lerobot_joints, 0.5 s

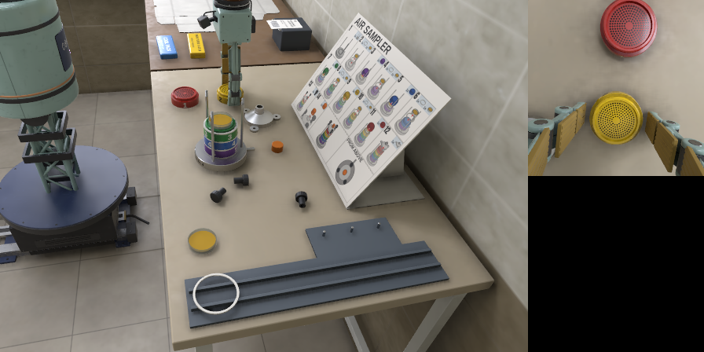R joints 29 45 118 0 17 -30, 618 -325 29, 0 0 -100, 0 100 0, 94. Torso joints 151. Base. Camera 430 -1359 632, 22 72 -66, 97 -23 7
{"j1.pos": 29.0, "j2.pos": 45.3, "j3.pos": 117.9, "j4.pos": 0.4, "j5.pos": 17.0, "j6.pos": -29.6, "grip.pos": 54, "t1.pos": 151.4, "forward.pos": 0.0, "left.pos": 0.0, "turn_left.pos": 0.0}

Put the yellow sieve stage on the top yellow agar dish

{"j1.pos": 29.0, "j2.pos": 45.3, "j3.pos": 117.9, "j4.pos": 0.4, "j5.pos": 16.9, "j6.pos": -29.6, "grip.pos": 41, "t1.pos": 151.4, "forward.pos": -0.1, "left.pos": -0.1, "turn_left.pos": 0.0}
